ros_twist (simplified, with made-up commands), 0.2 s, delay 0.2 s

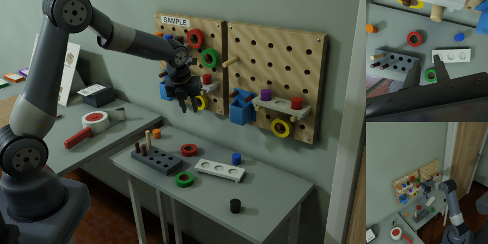R 467 -357 230, 27 -10 -96, -5 -99 9, 28. Camera -618 -588 793, 85 20 -48, 19 -98 -8

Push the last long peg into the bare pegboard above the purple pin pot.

twist: {linear: {x: 0.065, y: 0.199, z: -0.115}, angular: {x: 0.05, y: 0.30, z: 0.30}}
gripper: {position: 0.028}
